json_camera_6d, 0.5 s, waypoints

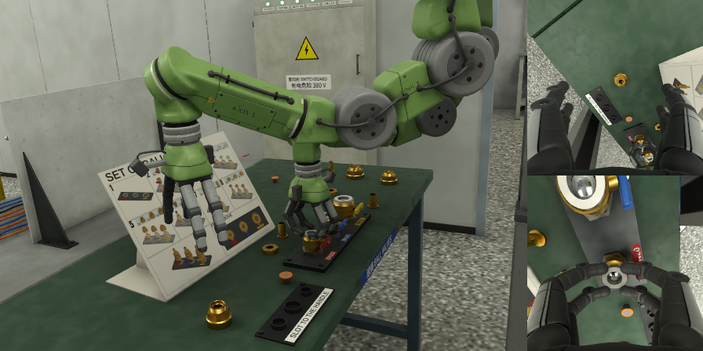R 112 140 1147, 8 95 29, 73 14 -67, 14, tips 19 -16 130, 18 15 131, -18 13 131, -18 -15 131. L -119 87 837, 8 95 29, -51 -21 83, 126, tips 18 74 147, 18 -74 147, -18 -74 147, -18 74 147. Base. Camera 532, -8 -95 -29
{"right": {"position": [0.112, 0.140, 1.147], "rotation": [0.682, -0.263, 0.683, 0.727, 0.142, -0.672], "gripper": 0.014, "thumb": [0.019, -0.016, 0.130], "index": [0.018, 0.015, 0.131], "middle": [-0.018, 0.013, 0.131], "ring": [-0.018, -0.015, 0.131]}, "left": {"position": [-0.119, 0.087, 0.837], "rotation": [-0.856, 0.212, -0.472, -0.512, -0.214, 0.832], "gripper": 0.126, "thumb": [0.018, 0.074, 0.147], "index": [0.018, -0.074, 0.147], "middle": [-0.018, -0.074, 0.147], "ring": [-0.018, 0.074, 0.147]}, "base": [0.000, 0.000, 0.000]}

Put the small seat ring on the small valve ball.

{"right": {"position": [0.112, 0.136, 1.145], "rotation": [0.682, -0.263, 0.682, 0.727, 0.141, -0.672], "gripper": 0.022, "thumb": [0.019, -0.019, 0.130], "index": [0.018, 0.020, 0.131], "middle": [-0.018, 0.020, 0.131], "ring": [-0.018, -0.020, 0.131]}, "left": {"position": [-0.109, 0.093, 0.858], "rotation": [-0.706, 0.259, -0.659, -0.703, -0.155, 0.694], "gripper": 0.100, "thumb": [0.018, 0.058, 0.147], "index": [0.018, -0.055, 0.147], "middle": [-0.018, -0.055, 0.147], "ring": [-0.018, 0.055, 0.147]}, "base": [0.000, 0.000, 0.000]}
